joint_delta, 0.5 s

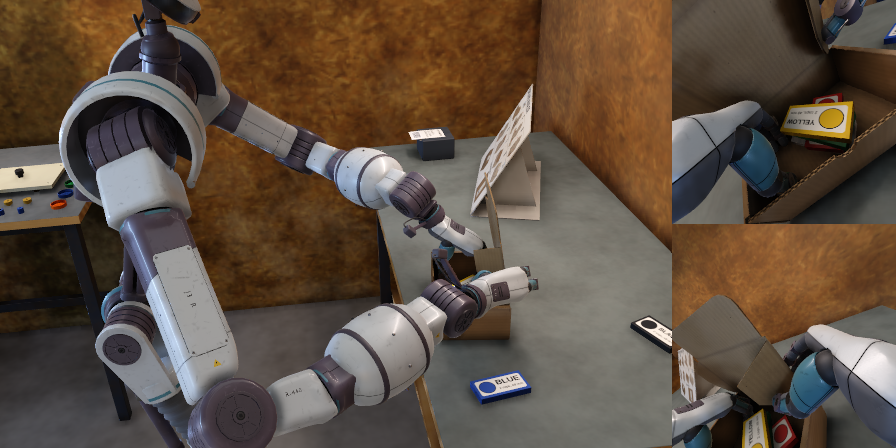R joints 32 46 -36 105 58 -21 55, 693 -117 137, 18 86 -48, 98 -13 13, 40, tips 20 28 153, 30 89 154, 6 88 154. L joints 53 36 -63 107 22 -70 48, 658 63 23, 2 5 -100, -97 26 -1, 50, tips 21 -23 153, 30 -93 154, 6 -93 155. Torso joints 541. Base. Camera 317 -1325 946, 3 88 -47, 99 -7 -7

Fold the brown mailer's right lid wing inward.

R512477498488493492503493t501499500i500492500m500490500 L491500495493480516505502t503501501i500498500m500500501 T499 B500500500
